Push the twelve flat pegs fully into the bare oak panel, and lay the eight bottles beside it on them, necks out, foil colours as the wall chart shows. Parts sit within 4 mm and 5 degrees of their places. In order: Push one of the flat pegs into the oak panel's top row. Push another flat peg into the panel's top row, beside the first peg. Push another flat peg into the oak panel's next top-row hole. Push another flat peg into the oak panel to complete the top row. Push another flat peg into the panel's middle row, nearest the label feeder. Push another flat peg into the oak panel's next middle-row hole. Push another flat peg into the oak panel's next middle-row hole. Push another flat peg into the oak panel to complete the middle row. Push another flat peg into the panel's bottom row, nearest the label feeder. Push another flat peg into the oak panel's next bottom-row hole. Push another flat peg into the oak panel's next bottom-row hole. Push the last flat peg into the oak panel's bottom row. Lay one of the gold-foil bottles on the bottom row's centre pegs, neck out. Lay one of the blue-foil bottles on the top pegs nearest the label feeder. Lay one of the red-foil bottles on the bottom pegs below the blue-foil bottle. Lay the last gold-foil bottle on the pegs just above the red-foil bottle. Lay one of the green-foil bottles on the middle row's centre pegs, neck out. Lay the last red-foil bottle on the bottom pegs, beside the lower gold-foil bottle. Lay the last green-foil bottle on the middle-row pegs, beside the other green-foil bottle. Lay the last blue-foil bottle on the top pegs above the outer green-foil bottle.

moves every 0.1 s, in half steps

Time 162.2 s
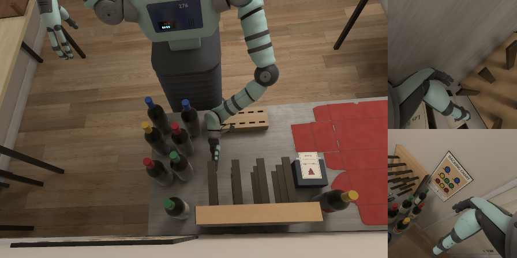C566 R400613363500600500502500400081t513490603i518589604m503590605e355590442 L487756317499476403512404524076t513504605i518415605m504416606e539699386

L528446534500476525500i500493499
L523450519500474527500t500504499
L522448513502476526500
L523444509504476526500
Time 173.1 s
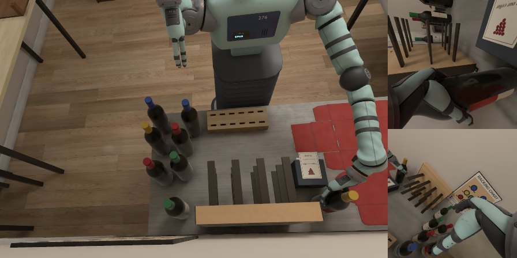C566 R470632365500600500502500400081t513490603i518589604m503590605e428608446 L593742274507574433599500510076t513507604i518416606m503422605e615700375

Lt500468503i499519503m500510499
L502494502m500510499
L500476502500502500500i499518502
L499452504500504500500
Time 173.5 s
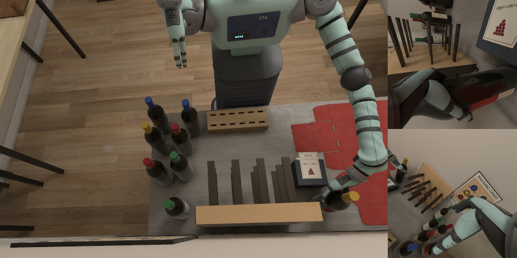C566 R470632364500600500503500400081t513490603i518589604m503590605e428608446 L594741274506575434600500509072t515505605i519418606m504423606e615699375

L491420512500510500500t497472501
L484396528500518500500
L474394541498526500500
L466410549498532500500
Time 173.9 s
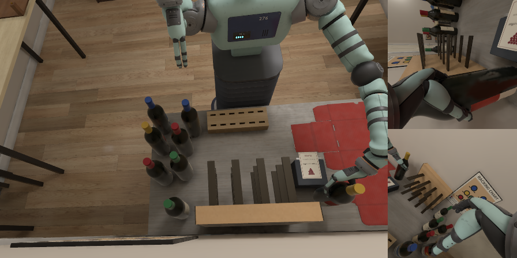C566 R471632364500600500502500400081t513490603i518589604m503590605e428609447 L590722280496574433600500494071t515504605i519418607m503424606e623695377

L461430554500536500500e516478500
L458444557502536500500e513482501
L455458562502536500500t496473502i499516502e511492504
L453466566502536500500e509496504
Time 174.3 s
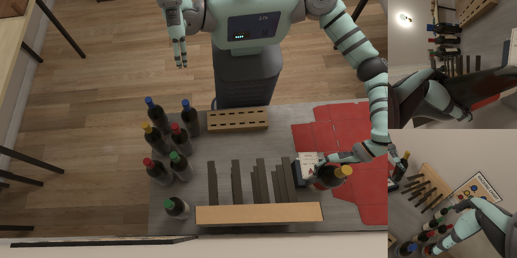C566 R470632364500600500502500400081t513490603i518589604m503590605e428608447 L580713292479575437595499468071t515505605i519418607m504424606e627692379

L453474566499536494500e509496504
L455478564497534488500e506492501
L458488561496530480500e504492499
L463490554491526477500e504490499
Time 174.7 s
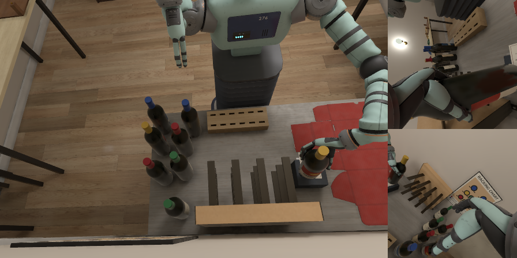C566 R470632364500600500502500400081t513490603i518589604m503590605e428609447 L572712303473575440585489449072t514505605i519418607m504423606e629692380

L466494549490524476500e504488499
L468494548488524476500t495472501i498515502m500509499e502488498
L468496548486524476500e502492498
L468500550486522476500e499492496
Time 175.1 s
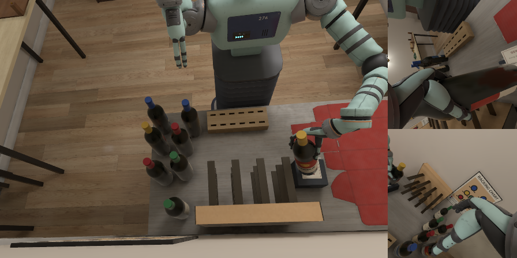C566 R470632364500600500502500400081t513490603i518589604m503590605e428608446 L564713314476574437569467436070t515503605i519418606m504423606e631691381

L470502550484522477500e500494498
L470502548483522477500e497494497
L470506548483522477500e495498495
L471508545483522477500e495502495
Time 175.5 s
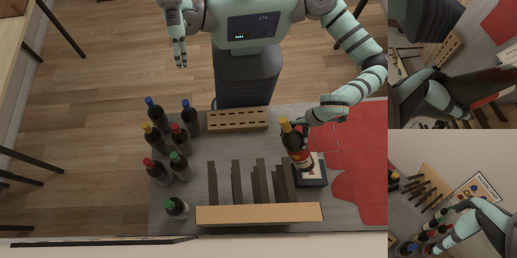C566 R470632364500600500502500400081t513490603i518589604m503590605e428608446 L557716324477569431551448431070t515503605i518417606m503423606e631691381

L471510544481522480500e493502495
L471512544479522480500t494475501m501511499
L471514545479524480500
L471516544479522480500
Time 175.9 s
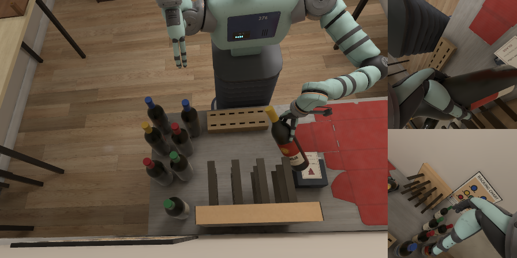C566 R470632364500600500502500400081t513490603i518589604m503590605e428608446 L551721332474562426531432433070t515502605i518417606m503422606e629693381

L470516542478522483500
L470516540476522483500t493476501
L470518540474522483500
L470520538474522485500
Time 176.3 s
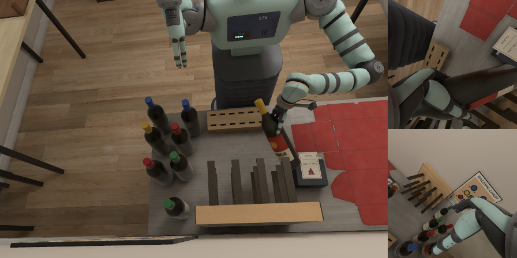C566 R470632364500600500502500400081t513490603i518589604m503590605e428608446 L543726340468551420512419443071t514502605i518416606m503422606e626697380

L471522535473522488500
L469522534473522488500
L468522532473522488500t492477500m502513499
L467522528471522490500
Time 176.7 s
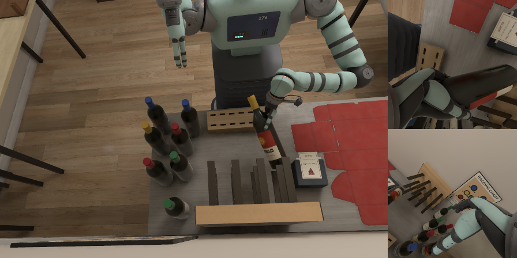C566 R470632364500600500502500400081t513490603i518589604m503590605e428608446 L536733346457539418496409459070t513501605i518416606m503421605e622704381

L465524528470522493500
L465524526470522493500i500519502e480546521
L465526526470522493500e480544521
L463528525468520495500i500517503
